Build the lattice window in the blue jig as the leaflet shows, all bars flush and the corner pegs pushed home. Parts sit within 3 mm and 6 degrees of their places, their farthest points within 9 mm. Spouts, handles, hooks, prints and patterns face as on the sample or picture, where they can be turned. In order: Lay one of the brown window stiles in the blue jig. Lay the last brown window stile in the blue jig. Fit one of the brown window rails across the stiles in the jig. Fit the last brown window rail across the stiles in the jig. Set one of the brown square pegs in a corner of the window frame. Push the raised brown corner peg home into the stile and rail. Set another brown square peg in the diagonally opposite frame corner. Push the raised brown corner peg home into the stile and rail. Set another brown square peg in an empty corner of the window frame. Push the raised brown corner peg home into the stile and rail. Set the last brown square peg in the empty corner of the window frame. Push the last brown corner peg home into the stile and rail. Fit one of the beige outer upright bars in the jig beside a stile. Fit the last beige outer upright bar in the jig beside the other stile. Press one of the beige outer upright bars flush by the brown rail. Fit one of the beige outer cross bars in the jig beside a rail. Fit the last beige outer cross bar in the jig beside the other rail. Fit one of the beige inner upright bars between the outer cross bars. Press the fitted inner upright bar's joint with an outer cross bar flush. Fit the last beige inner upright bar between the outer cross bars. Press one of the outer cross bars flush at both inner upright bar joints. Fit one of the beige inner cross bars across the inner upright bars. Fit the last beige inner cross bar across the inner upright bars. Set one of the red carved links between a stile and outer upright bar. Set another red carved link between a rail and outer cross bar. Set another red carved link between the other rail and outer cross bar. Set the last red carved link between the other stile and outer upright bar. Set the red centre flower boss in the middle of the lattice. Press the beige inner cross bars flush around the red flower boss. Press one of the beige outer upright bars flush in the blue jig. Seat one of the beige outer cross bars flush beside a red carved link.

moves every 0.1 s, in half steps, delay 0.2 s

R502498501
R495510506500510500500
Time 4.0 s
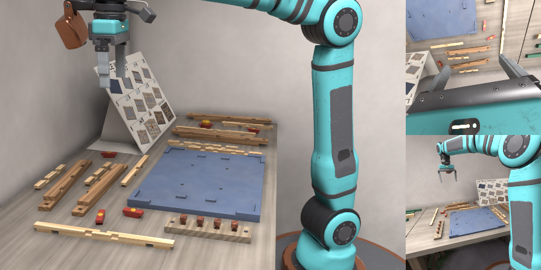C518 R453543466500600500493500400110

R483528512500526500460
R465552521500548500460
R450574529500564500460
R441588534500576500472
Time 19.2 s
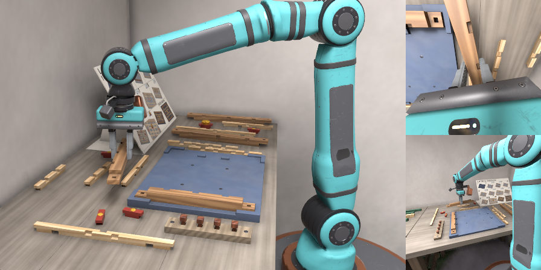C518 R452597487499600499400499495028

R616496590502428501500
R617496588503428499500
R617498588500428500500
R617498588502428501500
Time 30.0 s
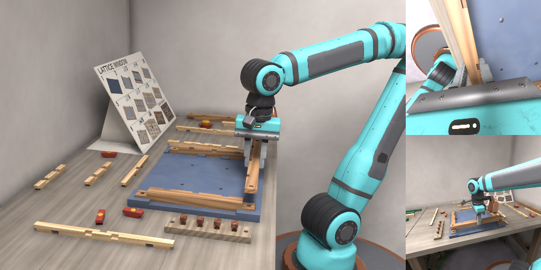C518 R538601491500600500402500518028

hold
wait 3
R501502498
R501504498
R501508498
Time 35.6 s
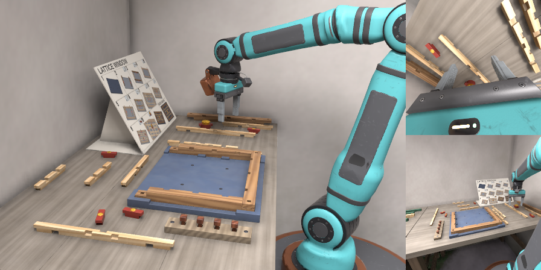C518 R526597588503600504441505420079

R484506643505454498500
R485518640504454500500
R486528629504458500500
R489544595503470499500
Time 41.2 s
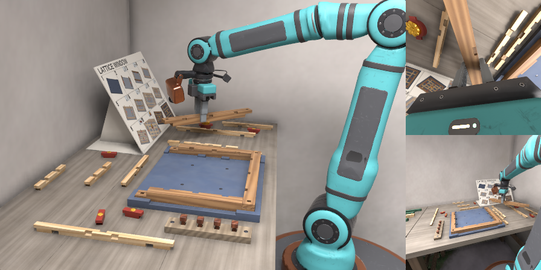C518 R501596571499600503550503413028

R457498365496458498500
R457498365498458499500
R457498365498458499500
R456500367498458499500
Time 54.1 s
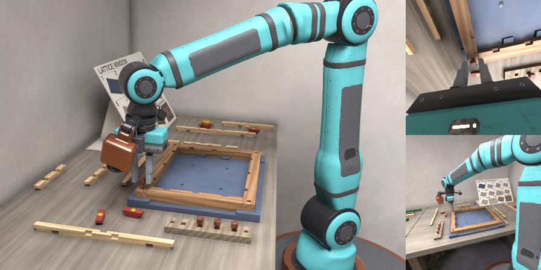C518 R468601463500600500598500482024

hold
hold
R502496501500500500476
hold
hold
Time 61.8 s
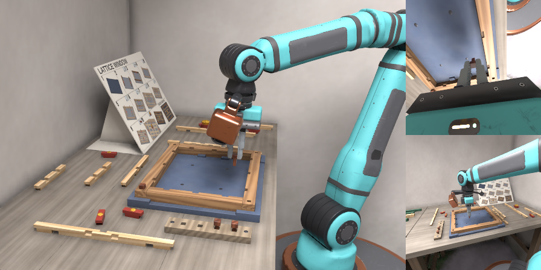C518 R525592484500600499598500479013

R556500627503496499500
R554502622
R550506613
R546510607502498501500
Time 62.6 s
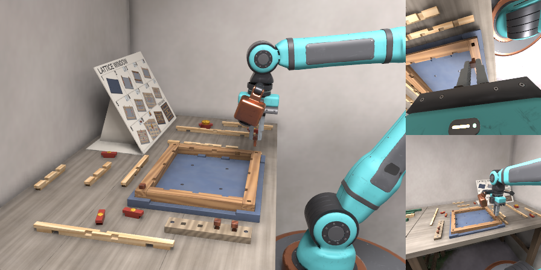C518 R543594523499600498598500481013

R501518507
R499506502
hold
hold
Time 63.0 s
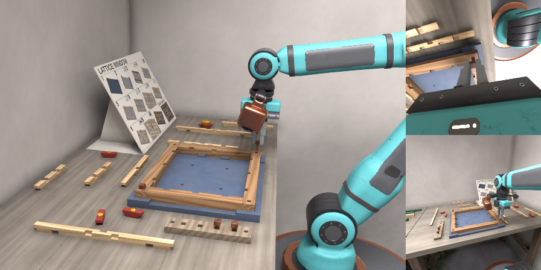C518 R545599529500600500598500482013

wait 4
R500500500
hold
hold
hold
R500502500
R500504500
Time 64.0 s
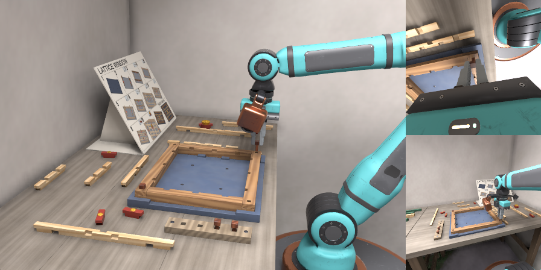C518 R545599529500600500598500482013

R500508500
R500510500
R500512500
R500512500
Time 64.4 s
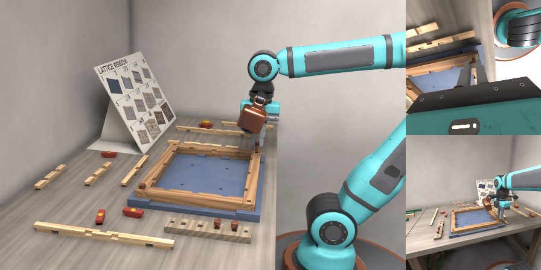C518 R545600529500600500598500482013

R500512500
hold
hold
R497508501
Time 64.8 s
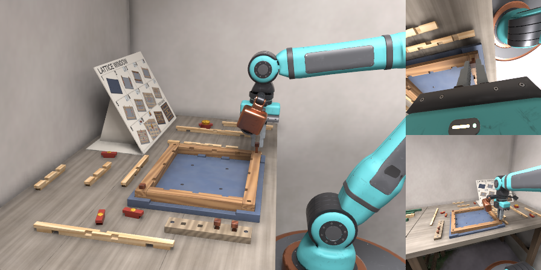C518 R545601528500600500598500482013

R497504501
R498504499
R501504498
R503504499
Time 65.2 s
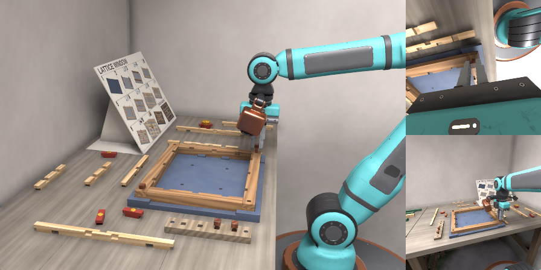C518 R544602528500600500598500482013

R504504502
R503504504
R500504504500500500500
hold
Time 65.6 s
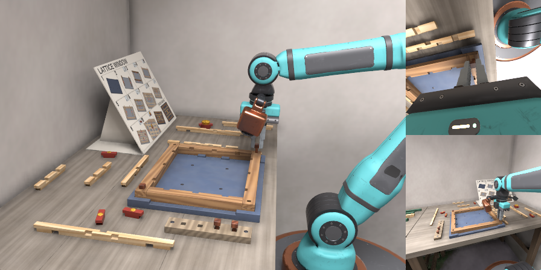C518 R544602528500600500598500482013

R499504502
R500504500
hold
hold
R500502500500500500511
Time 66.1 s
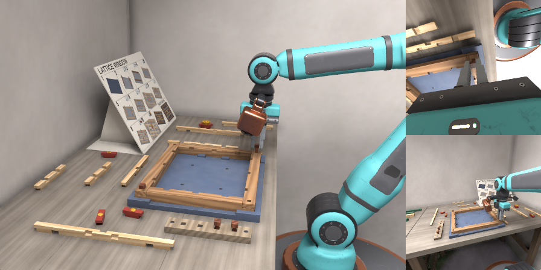C518 R545602528500600500598500482013

R500500500
hold
R500496500
hold
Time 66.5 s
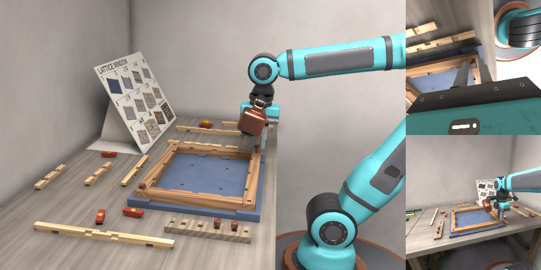C518 R544602528500600500598500482024

hold
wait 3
R500482500
R500470500
R500470500
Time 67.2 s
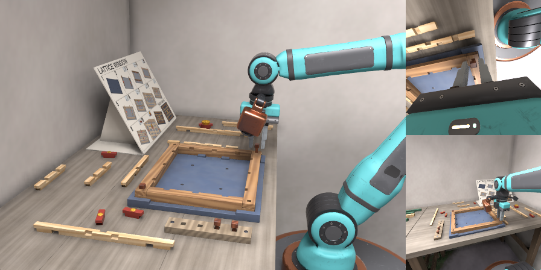C518 R544602528500600500598500482024

R500482500
hold
hold
R500498500500500500476
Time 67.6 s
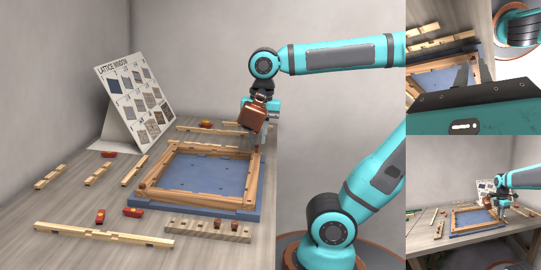C518 R544598528500600500598500482024

hold
hold
hold
R500500500
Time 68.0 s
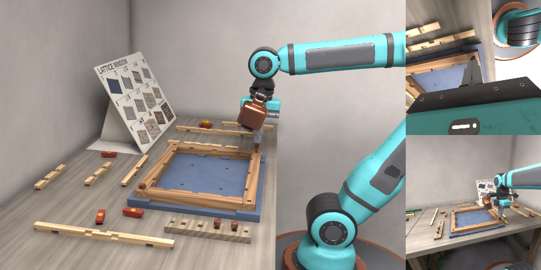C518 R544598528500600500598500482000

R500506500
R500514500
R502518501
R500520500
R500518500
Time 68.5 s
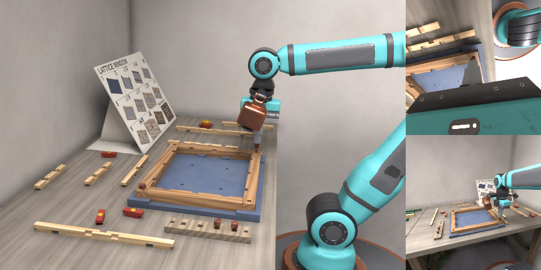C518 R544598528500600500598500482000

R497522501
R498522499
R501522498
R503522499
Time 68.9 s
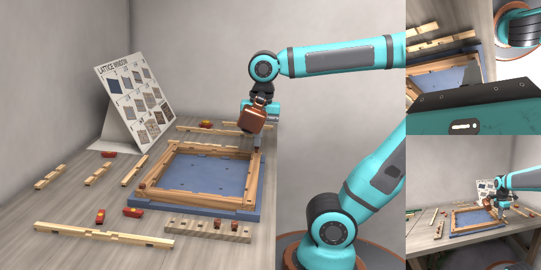C518 R544601528499600500598501482000

R504526502
R503526504
R500524504
R498524504
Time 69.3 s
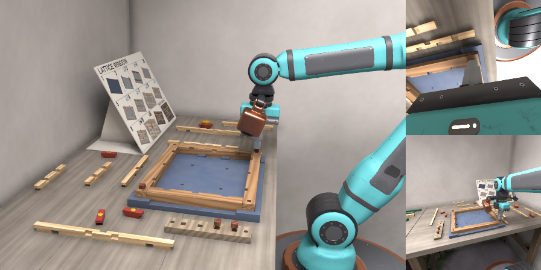C518 R544603528499600500598501482000

R497528501
R497532501
R500536500
hold
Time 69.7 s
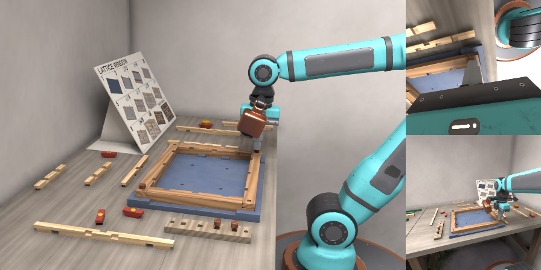C518 R544603528499600500598501482000

hold
hold
R500510500
R498488495499502497500
R492472467499516497500
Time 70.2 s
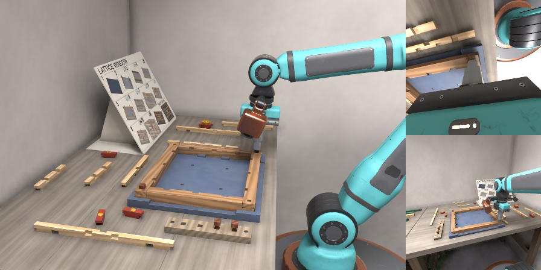C518 R544603528499600500598501482000

R483460434500530500500
R478462407500542500500
R477474397499546502500
R476486395497548501500
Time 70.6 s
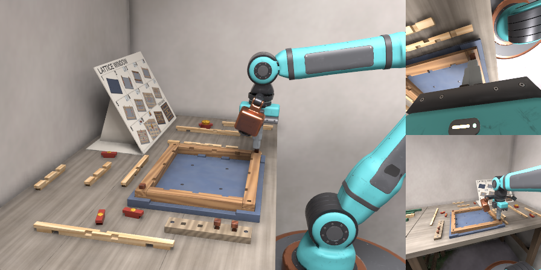C518 R543600524500600500597500475000

R475490388497550501500
R473494382497552501528
R470496374498556499500
R470498370498558499500
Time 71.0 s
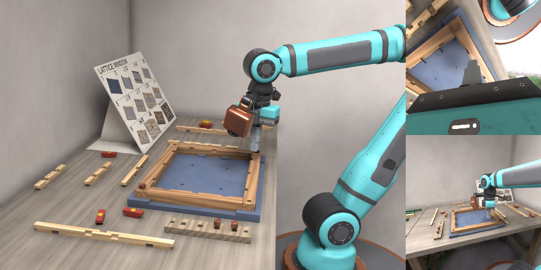C518 R540597509500600501588500453000

R469498367498560499500
R470498365497560501500
R468498364499560502500
R470498365499560502500
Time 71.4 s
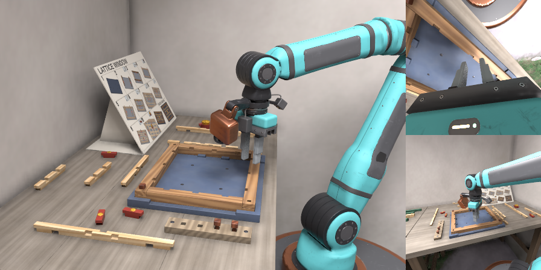C518 R534597486500600501566500425028

R468498364497560501500
R470498365497560501500
R470498365497560501500
R470500365498560499500
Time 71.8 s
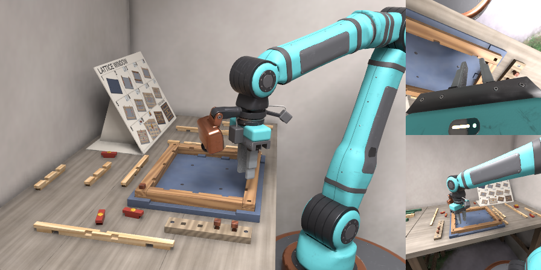C518 R529597464500600501536501407028

R472504371498560499500
R475510379498556499500
R482524409497542501500
R490534444497526501500
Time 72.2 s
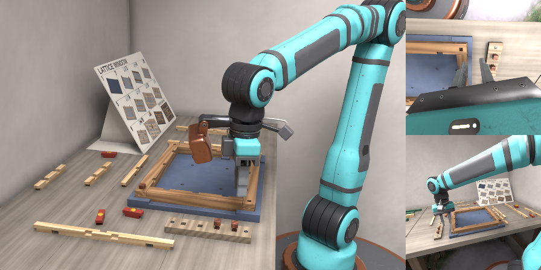C518 R523597442500600501503501400028

R495530478
hold
R500502500500500500500
hold
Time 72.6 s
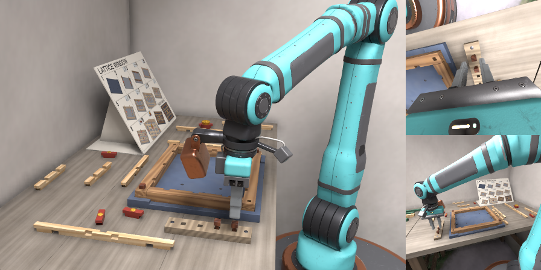C518 R520601430500600500483500401028

hold
hold
hold
hold
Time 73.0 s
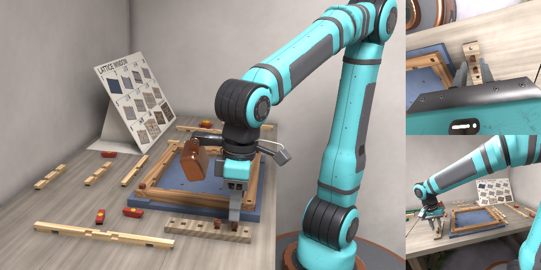C518 R520603430500600500483500401028

R503496504
hold
hold
R504498502
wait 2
R504510502
R504522502
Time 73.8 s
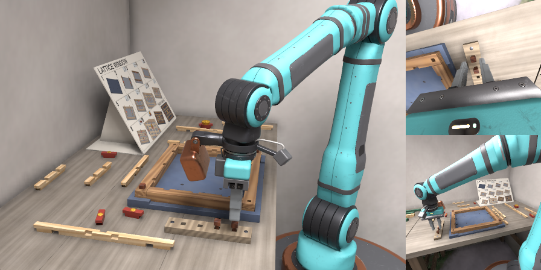C518 R520603430500600500483500401028

R502530501
R502528501
R502520501
R501514503
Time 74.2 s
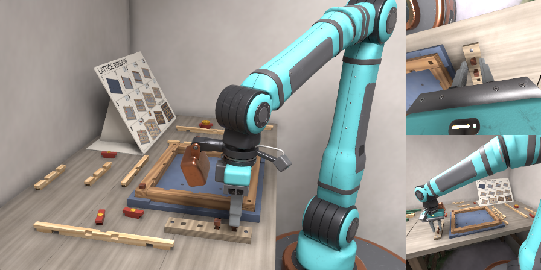C518 R520606430500600500483500401028

hold
hold
R502498501
R502498501500500500472
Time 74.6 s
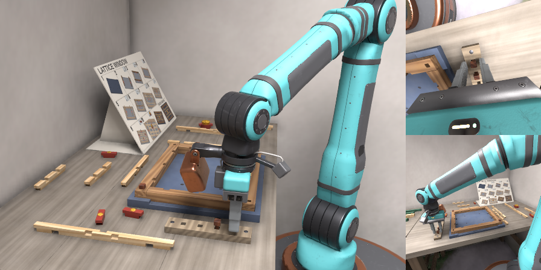C518 R520609430500600500483500401028

hold
hold
hold
hold
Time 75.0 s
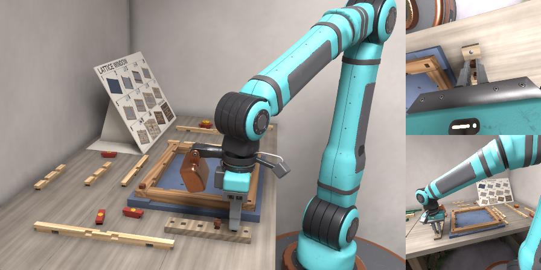C518 R520609430500600500483500401013

hold
R504474502
R505448504
R510416516
R516406535
R528418565
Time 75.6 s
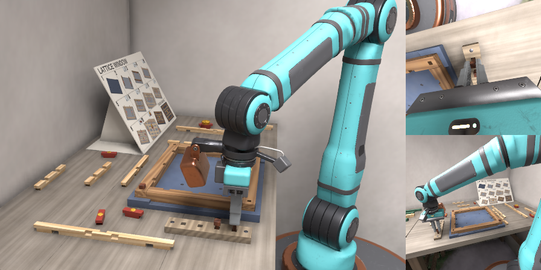C518 R521605430500600500483500401013

R540448591500502500500
R548482603
R545508600
R532530571
